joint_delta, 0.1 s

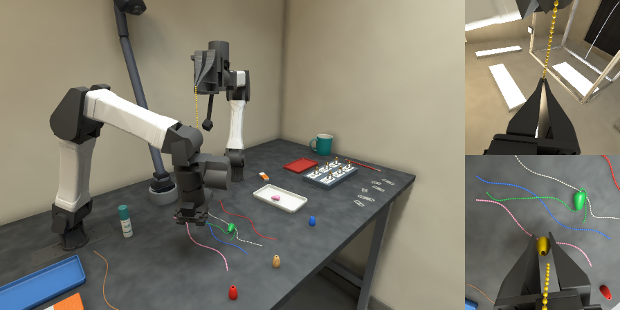R joints 39 20 93 68 76 88, 281 -11 86, -16 19 -97, 76 66 0, 19. L joints 52 -24 112 -9 89 -2, 308 -17 418, 59 -78 19, 79 61 3, 3. Camera 786 -318 476, -72 60 -36, 64 76 -2

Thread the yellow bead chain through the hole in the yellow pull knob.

R501498503495502505498 L502500500513502499499
